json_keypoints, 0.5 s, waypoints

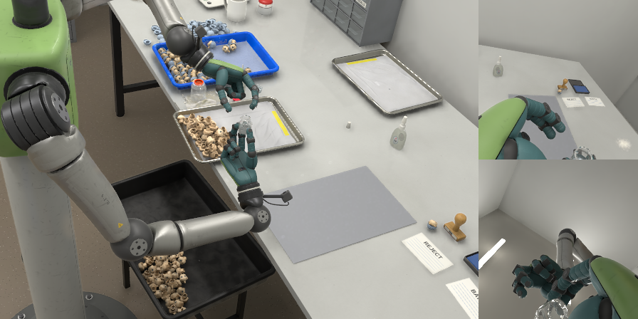R 519 -70 294, 1 22 98, -27 94 -21, 24, tips 15 26 125, 24 65 126, 6 65 126, -10 43 56, -22 42 51. L 515 -24 338, 13 -82 -56, -98 -18 4, 52, tips 15 -14 124, 24 -80 126, 6 -80 125, -10 -40 66, -21 -39 60. Camera 160 -1213 1233, 22 72 -65, 97 -22 8
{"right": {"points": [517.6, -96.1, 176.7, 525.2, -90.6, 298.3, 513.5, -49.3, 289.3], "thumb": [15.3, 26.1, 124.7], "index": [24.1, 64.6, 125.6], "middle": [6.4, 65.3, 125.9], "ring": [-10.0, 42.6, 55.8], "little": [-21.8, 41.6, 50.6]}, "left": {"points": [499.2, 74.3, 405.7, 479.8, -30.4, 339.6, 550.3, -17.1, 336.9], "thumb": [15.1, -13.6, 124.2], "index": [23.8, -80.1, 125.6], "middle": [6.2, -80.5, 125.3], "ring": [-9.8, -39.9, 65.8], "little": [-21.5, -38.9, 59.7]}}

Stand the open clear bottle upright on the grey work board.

{"right": {"points": [517.6, -96.2, 176.6, 523.2, -83.4, 296.6, 515.6, -56.6, 290.7], "thumb": [16.3, 44.3, 119.7], "index": [22.1, 56.5, 122.5], "middle": [6.1, 55.3, 122.0], "ring": [-10.3, 42.1, 56.0], "little": [-21.4, 41.6, 50.6]}, "left": {"points": [503.7, 33.4, 373.7, 484.2, -71.2, 307.7, 554.5, -58.0, 304.8], "thumb": [15.2, -14.3, 124.2], "index": [23.8, -79.5, 125.6], "middle": [6.1, -79.9, 125.2], "ring": [-9.9, -39.8, 65.7], "little": [-21.0, -39.3, 59.1]}}
